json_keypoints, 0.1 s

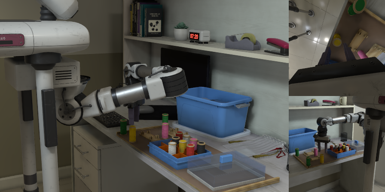R 576 180 110, 1 0 -100, 79 61 1, 41. Base. Camera -170 -1272 579, 47 86 -22, 88 -48 1
{"arm": {"points": [575.2, 180.6, 229.6, 552.2, 161.6, 109.5, 600.6, 199.0, 109.8]}, "base": [0.0, 0.0, 0.000]}

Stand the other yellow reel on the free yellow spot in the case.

{"arm": {"points": [572.7, 189.1, 225.6, 549.7, 170.7, 105.4, 598.1, 208.1, 105.9]}, "base": [0.0, -0.1, 0.000]}
